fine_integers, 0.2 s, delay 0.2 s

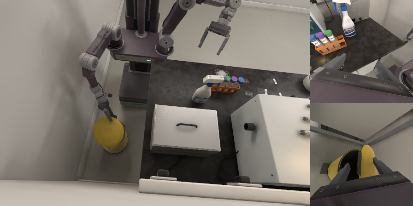R 526 -169 472, 59 46 -66, 70 11 71, 83. L 232 434 1003, 67 -30 -68, -57 -79 -22, 110. Camera 968 101 1716, -44 4 -90, -7 99 8
52631,-16938,47153,15687,21606,11650,8306,23180,43425,100310,26592,-9922,12335,11000

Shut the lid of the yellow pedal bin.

49872,-15653,40819,12285,23875,10919,8306,23169,43420,100318,26594,-9929,12343,11000
